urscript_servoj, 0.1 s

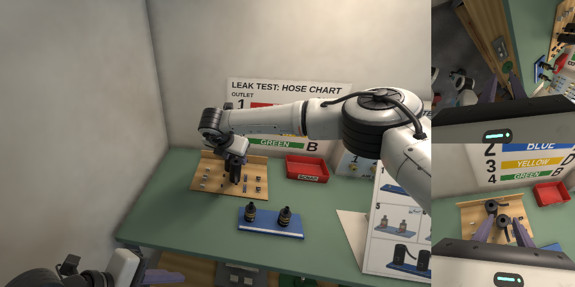R joints 96 16 -114 66 -113 76 -79, 674 -214 118, 43 -40 -81, -68 -73 0, 54. L joints 2 14 -21 130 41 -94 87, 354 26 47, 20 -60 -78, 68 -49 55, 35. Torso joints 386. Base. Camera 156 -20 553, 80 -19 -56, -23 -97 0
servoj([1.6747, 0.2765, -1.9854, 1.1585, -1.9660, 1.3218, -1.3817]) # right
rq_move(147) # right
servoj([0.0395, 0.2379, -0.3692, 2.2656, 0.7098, -1.6323, 1.5263]) # left
rq_move(186) # left
set_torso([0.386])
set_base([0.000, 0.000, 0.0000])

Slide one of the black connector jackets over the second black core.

servoj([1.6534, 0.2755, -1.9928, 1.1473, -1.9798, 1.2980, -1.3825]) # right
set_base([0.000, 0.000, -0.0004])
